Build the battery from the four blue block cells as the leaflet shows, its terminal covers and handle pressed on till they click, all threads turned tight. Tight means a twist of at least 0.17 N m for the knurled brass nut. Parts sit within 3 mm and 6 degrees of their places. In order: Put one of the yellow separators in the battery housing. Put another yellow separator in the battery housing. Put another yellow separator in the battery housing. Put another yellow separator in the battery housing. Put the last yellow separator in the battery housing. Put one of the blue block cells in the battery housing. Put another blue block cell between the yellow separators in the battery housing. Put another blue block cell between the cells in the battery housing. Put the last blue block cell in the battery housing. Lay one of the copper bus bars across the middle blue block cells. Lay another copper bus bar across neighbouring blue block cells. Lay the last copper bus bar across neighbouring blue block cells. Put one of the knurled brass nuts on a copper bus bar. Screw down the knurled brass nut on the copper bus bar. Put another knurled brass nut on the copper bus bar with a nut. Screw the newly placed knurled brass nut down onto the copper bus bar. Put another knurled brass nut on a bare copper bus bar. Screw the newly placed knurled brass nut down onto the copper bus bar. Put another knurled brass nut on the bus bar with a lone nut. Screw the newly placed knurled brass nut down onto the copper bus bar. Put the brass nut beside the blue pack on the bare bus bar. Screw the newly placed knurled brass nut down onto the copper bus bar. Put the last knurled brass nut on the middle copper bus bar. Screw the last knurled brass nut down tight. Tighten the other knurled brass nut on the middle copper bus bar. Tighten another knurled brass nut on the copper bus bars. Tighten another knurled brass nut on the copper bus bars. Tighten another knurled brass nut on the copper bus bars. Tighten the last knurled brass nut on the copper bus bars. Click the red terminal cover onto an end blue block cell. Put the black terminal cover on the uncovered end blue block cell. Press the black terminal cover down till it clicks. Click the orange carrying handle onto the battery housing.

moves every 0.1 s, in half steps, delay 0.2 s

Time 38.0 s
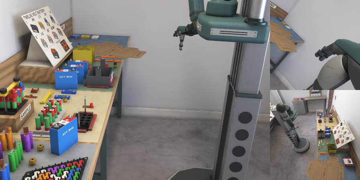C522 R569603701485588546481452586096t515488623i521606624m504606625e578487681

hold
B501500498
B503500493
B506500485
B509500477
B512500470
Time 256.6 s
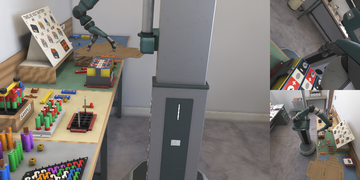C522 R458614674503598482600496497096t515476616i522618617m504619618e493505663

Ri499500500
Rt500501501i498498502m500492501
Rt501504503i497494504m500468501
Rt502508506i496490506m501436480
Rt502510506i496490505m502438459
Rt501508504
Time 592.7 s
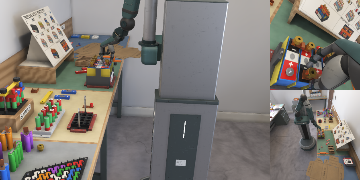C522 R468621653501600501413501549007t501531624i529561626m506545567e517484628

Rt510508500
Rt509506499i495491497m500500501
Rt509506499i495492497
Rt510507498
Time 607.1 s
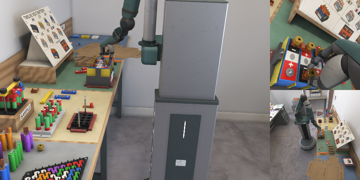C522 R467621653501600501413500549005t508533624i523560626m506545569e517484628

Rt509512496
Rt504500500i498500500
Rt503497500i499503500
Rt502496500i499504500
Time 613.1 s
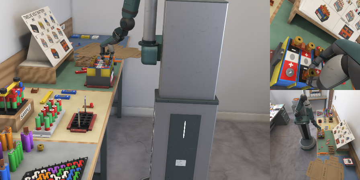C522 R467621653501600501413500549007t511531624i519561626m506545569e517484628

Rt503498499i499502500
Rt502496499i499504499
Rt499496499i501503499
Rt493498500i506501500
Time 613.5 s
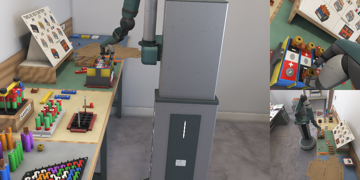C522 R467621653501600501413501549010t517529624i515563626m506545569e517484628

Rt487502500i511498500
Rt486506500i513494500
Rt491508500i509493500
Rt499509500i501492499
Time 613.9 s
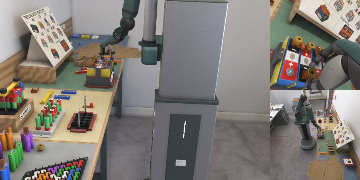C522 R468621653501600501413501549012t507528624i524564626m506545569e517484628

Rt506511499i495489497
Rt509511498i493488496
Rt510507499i495491497
Ri495492497
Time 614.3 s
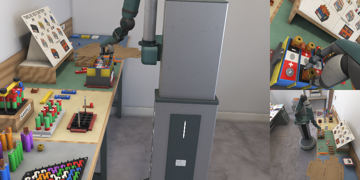C522 R467621653501600501413501549000t504536624i528557625m506545569e517484628

Rt510507499
Rt510507498i494491497
Rt511508497i494491496
Rt512509497
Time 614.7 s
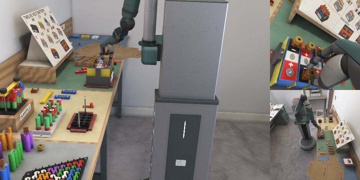C522 R467621653501600501413500549002t506535624i525558626m506545569e517484628

Rt511510496i496489496
Rt510512496
hold
Rt503510497i500490497
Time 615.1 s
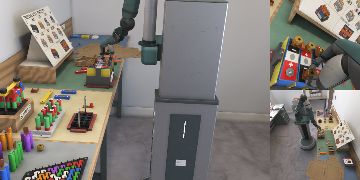C522 R467621653501600501413500549007t513531624i518561626m506545569e517484628

Rt502502499i499497499
Rt502496500i499504500
Rt502496500
Rt500497500
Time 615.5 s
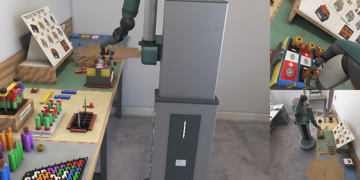C522 R467621653501600501413500549008t515530624i516562626m506545569e517484628

Rt499498500
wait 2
Rm500500501
Rt499500500i500501499m500500502
Rm500500502
Rt499504501i500494500m500498504
Ri500496500
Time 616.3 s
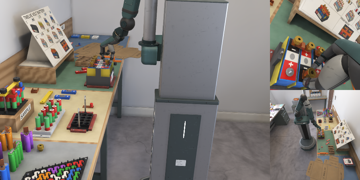C522 R467621653501600501413501549014t516526624i516566625m506545571e517484628

Rt500505500i500495500m500499502
Rt500507500i500499500
Rt500504499i500496499
Rt500507498i501492498m500500498
Rt501510496i502487496m500500497
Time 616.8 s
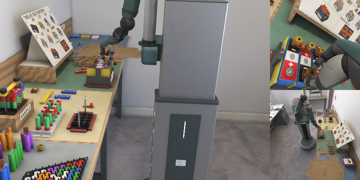C522 R468621653501600501413501549008t515531625i515563626m506543574e517484628

Rt501511496m500500497
Rt501512497i502488496m500500497
Rt500512497m500500497
Rm500500497
Rm500500497
hold
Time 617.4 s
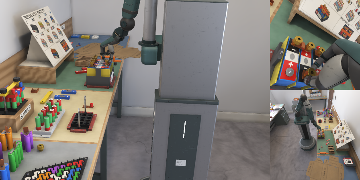C522 R467621653501600501413500549007t515531625i515561625m506544569e517484628

Rm500500497
hold
Rm500500497
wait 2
Rm500501499
hold
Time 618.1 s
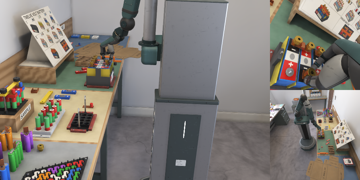C522 R467621653501600501413500549007t515531624i515561625m507544564e517484628

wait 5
R500500497
R500498497
hold
hold
hold
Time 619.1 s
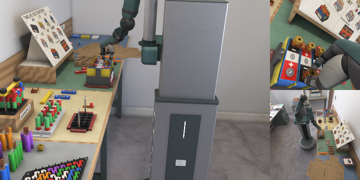C522 R467621653501600501413500549007t515531624i515562625m507545563e517484628

Rt501503499i501497499m500500501
Rt500495500i500505500m500500502
Rt498496500i502504500m500500503
Rt493498500i507502500m500500503
R500500500t488503500i511497500
Rt487506500i512494500m500500502
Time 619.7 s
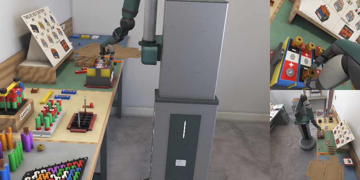C522 R467621653501600501413501549013t514528624i517566626m507545565e517484628

Rt493507500i507493500
Rt501509500i500491499m500500502
Rt508511499i495489497
Rt509511498i493489496
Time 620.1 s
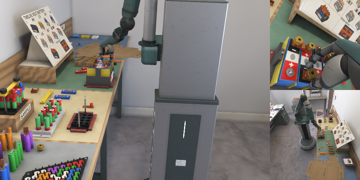C522 R467621653501600501413501549004t501533625i530559626m507545568e517484628

Rt510507499i495492497
hold
Rt510507499i496492497
Rt511508498i495492497m500500501
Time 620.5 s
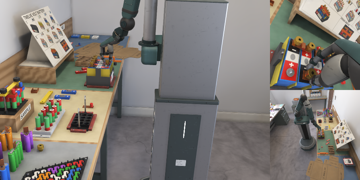C522 R467621653501600501413500549000t504536625i526557625m507545569e517484628

Rt511508497i494492496
Rt512509497i495491496
Rt511511496i495490496
Rt510512496
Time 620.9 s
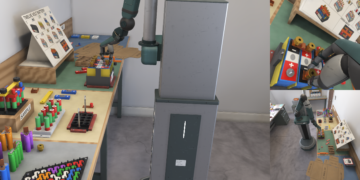C522 R467621653501600501413500549005t507533625i521560626m507545570e517484628

hold
Rt504499500i499502500
Rt502496500i499505500
Rt500496500
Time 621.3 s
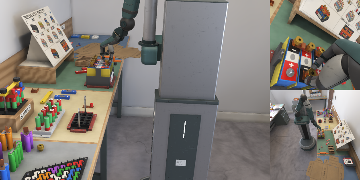C522 R467621653501600501413500549007t514531625i515562626m507545570e517484628

Rt495497500i504502500
Rt489501500i510498500
Rt486506500i513495500
Rt489508500i510493500
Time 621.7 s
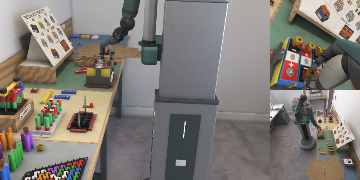C522 R467621653501600501413501549013t513527625i518566626m507545570e517484628

Rt497509499i503492499
Rt505510499i497490498
Rt509511499i494488497
Rt510507500i495491498
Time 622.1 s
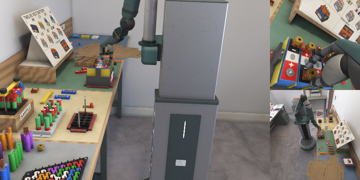C522 R467621653501600501413501549001t501535625i529558625m507545570e517484628

Rt510507499i495492497
hold
Rt511507498i495492496
Rt512508497i495492496
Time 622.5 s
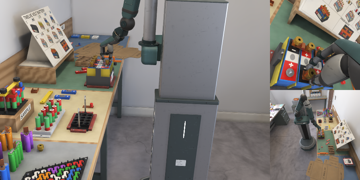C522 R467621653501600501413500549000t504536625i525557626m507545570e517484628

Rt512509497i494491496
Rt512510497i495490496
hold
Rt509512496
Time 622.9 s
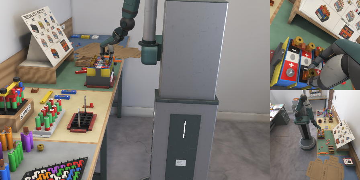C522 R467621653501600501413500549006t509532625i519561626m507545570e517484628

Rt504512497i500489497
Rt503505498i500495498
Rt502497499i499503499
Rt502495500i499504500
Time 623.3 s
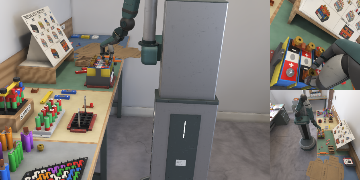C522 R467621653501600501413501549007t514531625i516562626m507545570e517484628

Rt501496500
hold
Rt499499500i500501500
hold
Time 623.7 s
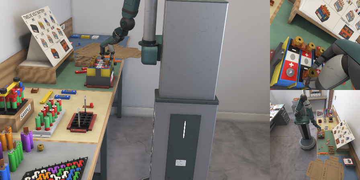C522 R467621653501600501413501549014t516527624i515566626m507545570e517484628

Rt500501500m500500501
Rm500500502
Ri500501500
Rt500505500i501494500m499499503
Ri500494500
Rt499505500i500493500
Rt500501500i500496499m500500501
Rt500505498i501493497m500500499
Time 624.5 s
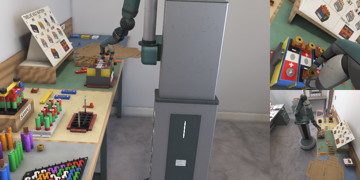C522 R467621653501600501413501549010t516529624i516564626m506544573e517484628

Rt501509497i502489496m500500497
Rt501511497i502488497
Ri502489497m500500497
Rm500500497
Rm500500497
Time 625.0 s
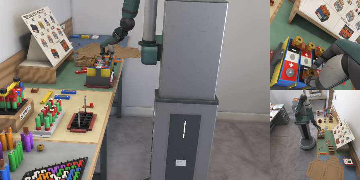C522 R467621653501600501413500549007t516531624i516562626m506544571e517484628

Rm500500497
hold
Rm500500497
hold
Rm500500497
hold
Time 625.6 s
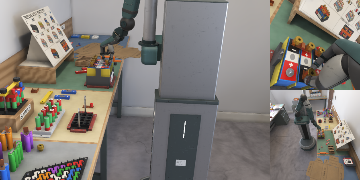C522 R467621653501600501413500549007t516531624i516561626m506544567e517484628

hold
Rt501506498i501494498m500500502
Rt500496500i500504500m500500503
Rt499495500i501504500m500500504
Rt494497500i505503500
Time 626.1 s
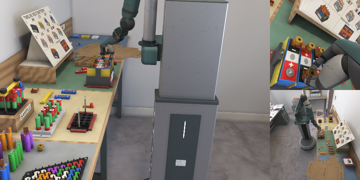C522 R467621653501600501413500549007t516531624i516562626m506544564e517484628

Rt489501500i510499500m500500502
Rt487506500i512495500m500500502
Rt491507500i509493500
Rt498508500i502492499m500500502
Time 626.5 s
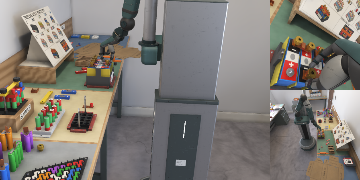C522 R467621653501600501413501549011t507528624i524565626m506544569e517484628

Rt505510499i496490498
Rt509512499i494488497
Rt510507500i495492498
Rt510507499m500500501
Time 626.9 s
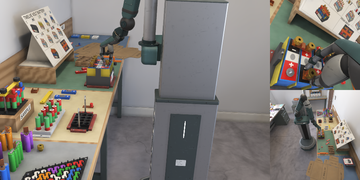C522 R467621653501600501413501549000t503536624i528556626m506544571e517484628

Rt510507498i495492497
Rt511507497i495492496
Rt511508497i494492496
Rt511509497i494491496
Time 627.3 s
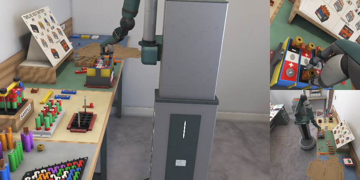C522 R467621653501600501413500549001t505534625i525557626m506544571e517484628

Rt511510497i495490496
Rt510512496i496489496
Rt509513496
Rt504500500i498501500
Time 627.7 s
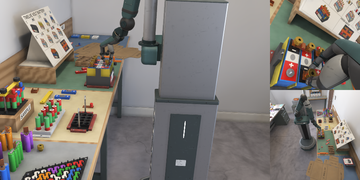C522 R467621653501600501413500549006t512531625i518561626m506544572e517484628

Rt502496500i499504500
Rt501496500i499504500
Rt497497500i503503500
Rt491500500i509500500
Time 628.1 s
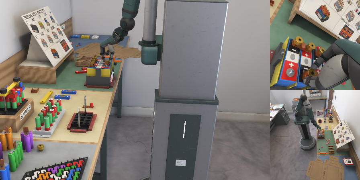C522 R467621653501600501413500549010t516529625i515564626m506544572e517484628

Rt486504500i513496500
Rt487507500i512493500
Rt494508499i505492499
Rt503510499i498490498
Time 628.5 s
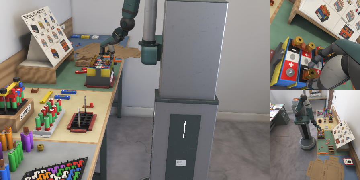C522 R467621653501600501413501549010t505529625i526563626m506544572e517484628

Rt509511499i494488497
Rt511508500i495491498
Rt510507499i495492497
hold
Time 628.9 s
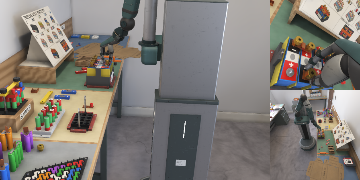C522 R467621653501600501413500549000t504536625i528556626m506544572e517484628

Rt510507498i494492496
Rt511508497
Rt512509497i494491496
Rt512510497i495490496
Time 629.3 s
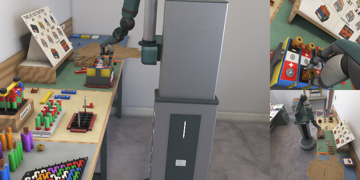C522 R467621653501600501413500549002t506534625i524558626m506544572e517484628

Ri495489496
Rt509512496
Rt505500500i498500500
Rt503498500i499502500
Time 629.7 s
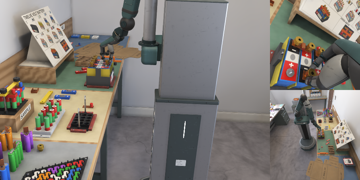C522 R467621653501600501413500549007t513531625i517561626m506544572e517484628

Rt502496500i499504500
Rt499496499i501503499
Rt493498499i506501499
Rt488503500i512498500
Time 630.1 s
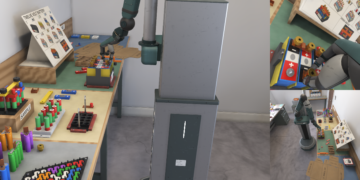C522 R467621653501600501413501549011t517528625i515565626m506544572e517484628

Rt486506500i513495500
Rt491508500i509493500
Rt499509499i501492499
Rt506511499i495489498
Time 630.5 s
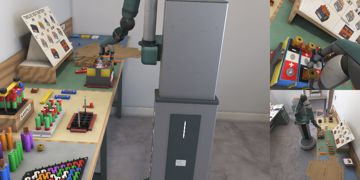C522 R467621653501600501413501549008t503530625i528562626m506544572e517484628

Rt509511499i493488497
Rt510507500i495492498
Rt510507499
Rt510507498i495492496
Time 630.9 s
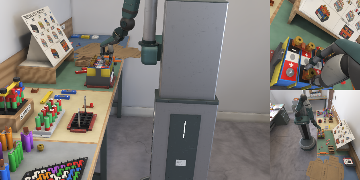C522 R467621653501600501413500549000t504536625i527557626m506544572e517484628

Rt511508497i495492496
Rt511508497i494492496
Rt512509497i495491496
Rt512510497i495490496
